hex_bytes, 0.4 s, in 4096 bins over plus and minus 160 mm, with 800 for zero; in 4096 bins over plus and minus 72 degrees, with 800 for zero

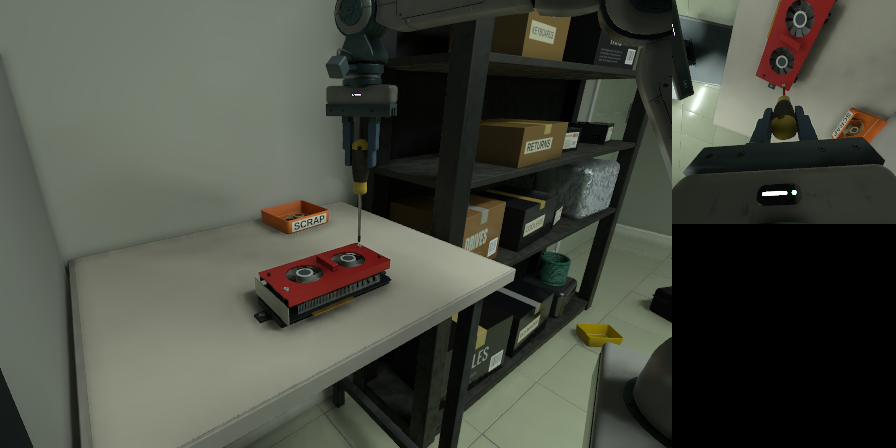R 44 110 619, 1 100 -1, -92 1 39, 31. Base. Camera 332, 0 35 94, 100 0 0

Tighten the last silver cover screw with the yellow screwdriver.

7FE7F884E800800800FFC800800800
